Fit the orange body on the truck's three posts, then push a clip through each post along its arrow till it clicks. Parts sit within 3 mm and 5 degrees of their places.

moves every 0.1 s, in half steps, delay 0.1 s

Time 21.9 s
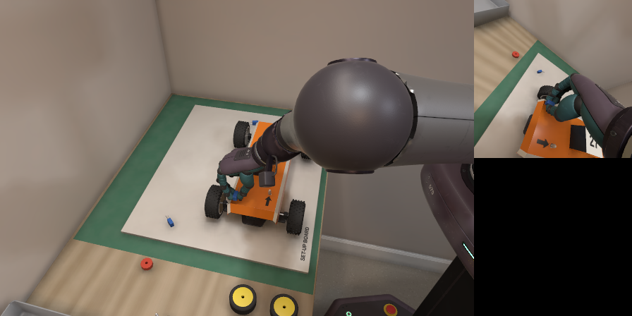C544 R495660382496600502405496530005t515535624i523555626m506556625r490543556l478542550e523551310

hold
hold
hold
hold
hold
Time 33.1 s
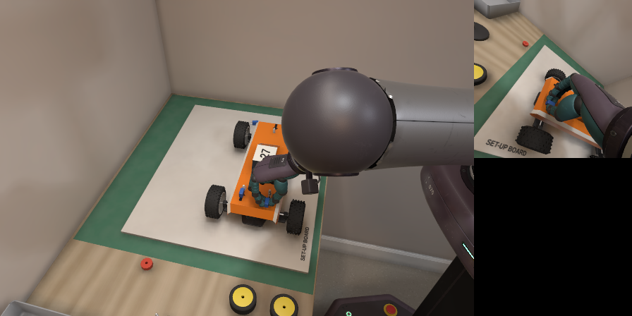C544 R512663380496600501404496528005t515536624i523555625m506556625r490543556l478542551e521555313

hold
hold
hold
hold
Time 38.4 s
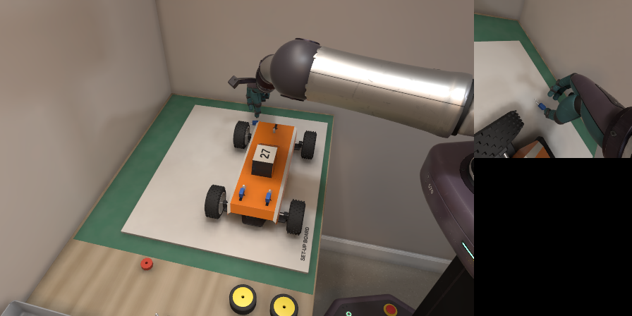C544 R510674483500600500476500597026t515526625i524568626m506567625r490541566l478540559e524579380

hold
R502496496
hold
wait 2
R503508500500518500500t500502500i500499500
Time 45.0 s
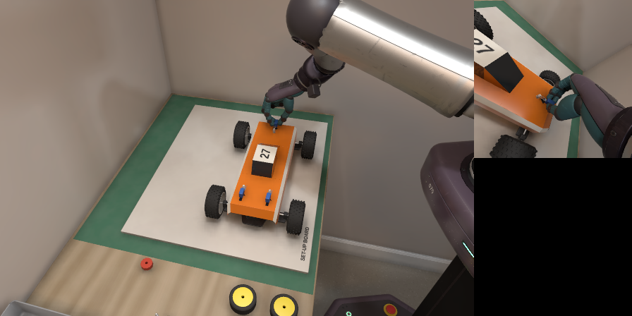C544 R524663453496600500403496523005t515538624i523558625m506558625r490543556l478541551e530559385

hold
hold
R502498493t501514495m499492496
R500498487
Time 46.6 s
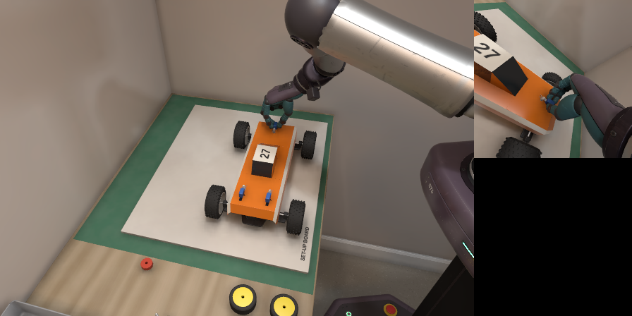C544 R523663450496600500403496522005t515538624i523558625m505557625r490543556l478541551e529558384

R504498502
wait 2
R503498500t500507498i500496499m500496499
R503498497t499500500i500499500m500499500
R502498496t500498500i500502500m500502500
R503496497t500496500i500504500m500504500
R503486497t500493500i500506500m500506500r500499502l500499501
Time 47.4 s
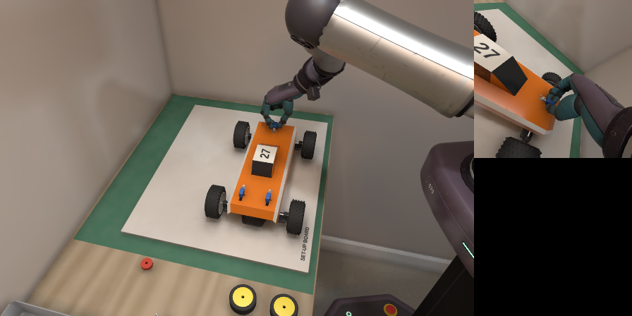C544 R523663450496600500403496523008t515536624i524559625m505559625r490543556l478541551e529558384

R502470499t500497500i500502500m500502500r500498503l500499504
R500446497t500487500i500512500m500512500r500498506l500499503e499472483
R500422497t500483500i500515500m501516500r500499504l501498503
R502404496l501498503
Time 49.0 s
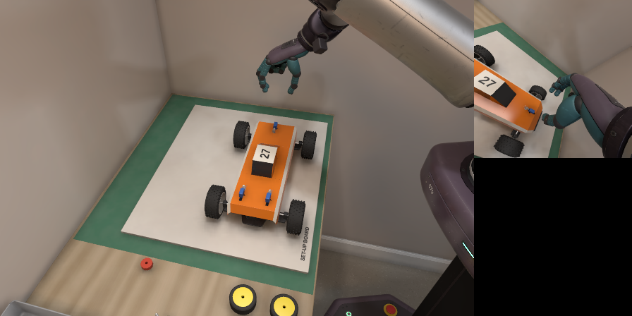C544 R523633450496600500403496523050t515514624i524579625m506579625r490540566l478539559e532540374

hold
hold
hold
hold
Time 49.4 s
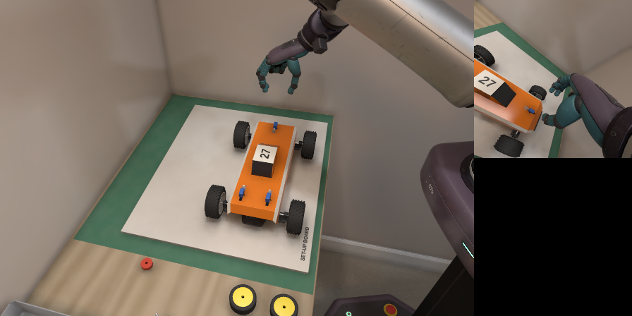C544 R523633450496600500403496523050t515514624i524579625m506579625r490540566l478539559e532540374

done
